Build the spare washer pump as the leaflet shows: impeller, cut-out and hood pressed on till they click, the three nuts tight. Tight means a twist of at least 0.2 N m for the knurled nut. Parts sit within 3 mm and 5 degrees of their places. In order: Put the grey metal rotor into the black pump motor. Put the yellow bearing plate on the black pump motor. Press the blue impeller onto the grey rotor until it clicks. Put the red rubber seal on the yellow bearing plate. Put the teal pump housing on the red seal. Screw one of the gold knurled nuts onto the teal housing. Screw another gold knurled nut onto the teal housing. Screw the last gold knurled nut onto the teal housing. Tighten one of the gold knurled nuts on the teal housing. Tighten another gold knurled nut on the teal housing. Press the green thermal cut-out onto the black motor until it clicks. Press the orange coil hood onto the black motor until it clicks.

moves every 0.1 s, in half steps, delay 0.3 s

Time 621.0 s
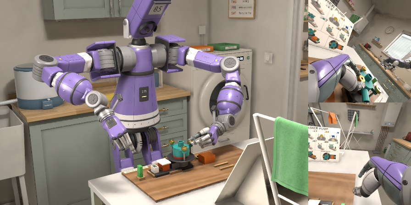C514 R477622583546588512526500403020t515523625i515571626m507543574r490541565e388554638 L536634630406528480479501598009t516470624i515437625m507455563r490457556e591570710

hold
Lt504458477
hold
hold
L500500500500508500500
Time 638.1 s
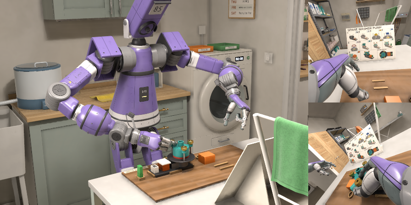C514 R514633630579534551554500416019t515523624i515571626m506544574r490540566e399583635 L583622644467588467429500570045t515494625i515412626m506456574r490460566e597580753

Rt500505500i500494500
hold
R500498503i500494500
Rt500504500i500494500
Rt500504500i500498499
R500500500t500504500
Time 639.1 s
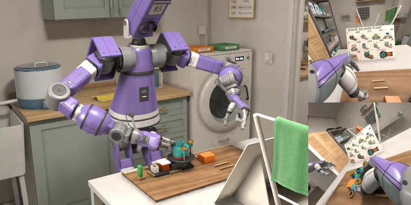C514 R514633630579534551554500416011t515529625i515566626m506544575r490540566e399583636 L583622644467588467429500570045t515494625i515412626m506456574r490460566e597580753

R500498500500506500500m500500497r500500497
R499498502500514500500m500500497
R499498504500518500500i509458476m500500497r500500497e482530529
R499498504500520500500
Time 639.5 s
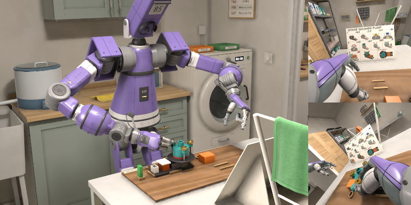C514 R514633630579534550554500416008t515531624i515564625m506544572r490540563e399583636 L583622644467588467429500570045t515494625i515412626m506456574r490460566e597580753

R499498504500526500500m500500497r500501497e499502502
R498500503500534500500
R498502503499526502500t507539479i509456475m500500497r500501498
hold
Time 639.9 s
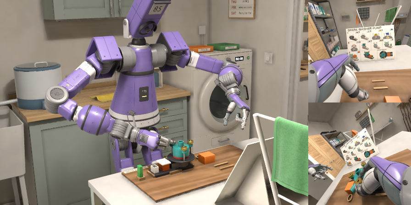C514 R514633631585534540542500409007t514532624i515564625m506544568r490540559e396587640 L583621644467588466429500570045t515494625i515412626m506456574r490460566e597580753

Rm500501497r500501499
hold
hold
R500500500501516498500
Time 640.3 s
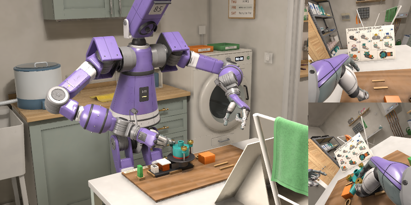C514 R514633631590535527529500404007t514533623i516565626m506544564r490542557e397588640 L583621645467588466429500570045t515494625i515412626m506456574r490460566e597580753

R499500502500530500500
R499502502500526500500
Rt508537480i509455474r500501499
hold
hold
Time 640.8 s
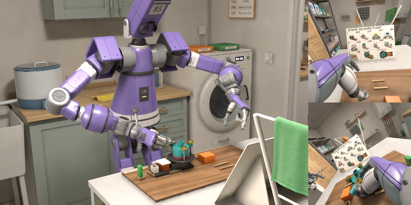C514 R514633631592535519520501402007t514533623i516565626m506545563r490542556e398589640 L583622645467588467429500570045t515494625i515412626m506456574r490460566e597580753

hold
R498500499498516499500
R499500502498532499500
R499500504500540500500
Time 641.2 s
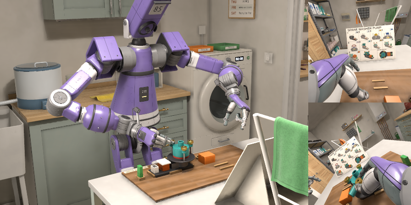C514 R514633631593535514515501401007t514533623i516565626m506545563r490543555e398591640 L583622645467588467429500570045t515494625i515412626m506456574r490460566e597580753

R499500504500540500500
R499500502500526500500
hold
hold
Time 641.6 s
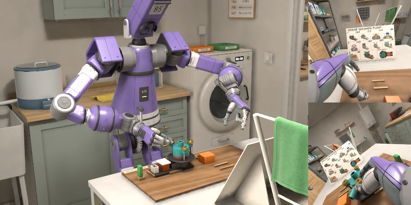C514 R514633632594535496496500400007t514533623i515565626m506545563r490543555e402596641 L583622645467588467429500570045t515494625i515412626m506456574r490460566e597580753

hold
hold
R498500499498516499500
R499500502498530499500
R499500502500524500500
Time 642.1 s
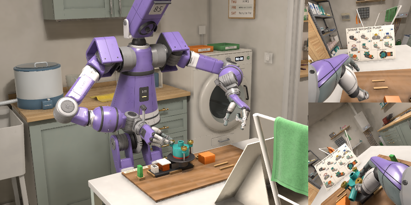C514 R514633632593535489488501401007t514533623i515565626m506545563r490543555e404600642 L583622645467588467429500570045t515494625i515412626m506456574r490460566e597580753

hold
hold
hold
Rt509537481
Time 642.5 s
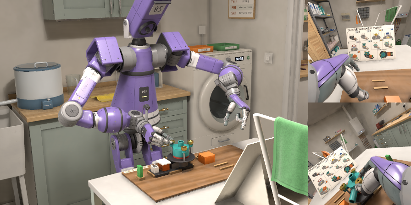C514 R515633632591535477476500403007t514533623i515565626m506545563r490543555e409605644 L584622645467588467429500570045t515494625i515412626m506456574r490460566e597580753

hold
hold
Rt504520493i504475491
R497500498501504498500t499500500i499500500
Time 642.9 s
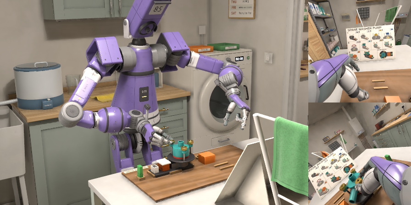C514 R515633632591535477475500403007t514533623i516565626m506545563r490543555e409605644 L583622645467588467429500570045t515494625i515412626m506456574r490460566e597580753

Rt499499500i499501500
R500498497498502499500t500499500i499502500
R501494498t500500499i500502499
R503484500499498502500t500499499i500503499
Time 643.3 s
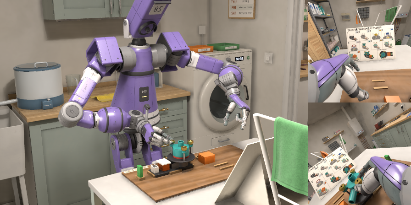C514 R514633632591535476474501403010t514530623i516566626m506545563r490543555e409605644 L583622645467588467429500570045t515494625i515412626m506456574r490460566e597580753

R502460497500494500500t501495500i500505500m500499504r500498504
R503442492500488500500t502493501i500503500m500499506r500497506e486460476
R507448485500476500500t501495501m500500506r500498508e472442471
R511464476500464500500m500500506
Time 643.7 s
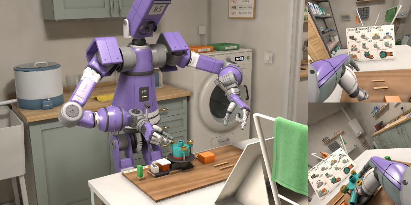C514 R514631631591535476475500403013t514528623i515569625m506545563r490543555e409605644 L583622644467588467429500570045t515494625i515412626m506456574r490460566e597580753

R512484469500452500500t500500501m500500505r500500504
R514494466500444500500m500499504
R514500463500440500500m500500502r500500502
R517500460500438500500m500500502
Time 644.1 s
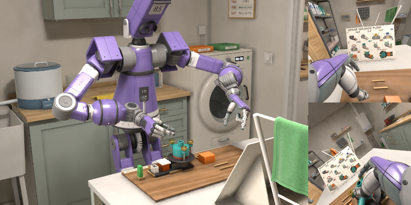C514 R516622629593535490489500401020t515523624i515571625m506544570r490541563e404595639 L583622645467588467429500570045t515494625i515412626m506456574r490460566e597580753

R518498461500440500500
R518500464502440501500
R520504462502438501500e542542495
R518506461500438503500e563550488
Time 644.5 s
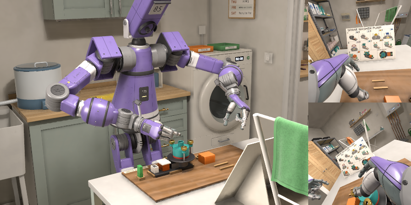C514 R520621622588534532534499406019t515523625i516571625m507544574r490541566e398584637 L583622645467588467429500570045t515494625i515412626m506456574r490460566e597580753

R520504462502440501500e585538476
R522500466500442500500e606518466
R522502469500446500500e617506468
R520512475500452500500e623498473
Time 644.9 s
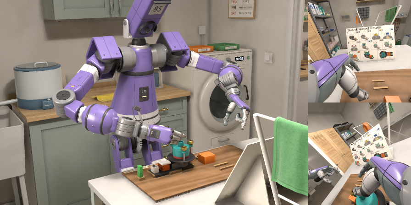C514 R523622616567535566570500429019t515523625i516571625m507544574r490541566e407590635 L583622645467588467429500570045t515494625i515412626m506456574r490460566e597580753

R514524483499466502500e602498484
R509526489499478502500
R502524494499488502500
R498518499
